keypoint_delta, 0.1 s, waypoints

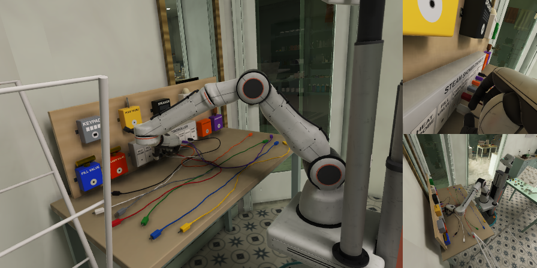R -227 435 1108, -21 88 43, 54 -26 80, 0, tips 25 52 154, 26 82 156, 9 64 89, -14 61 79, -31 60 72. Base. Camera 485, -3 30 95, 99 10 0

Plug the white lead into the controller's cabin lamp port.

R496500504500500500500500500t501511494i502490495m500500500r500500500l501500500 B501500500
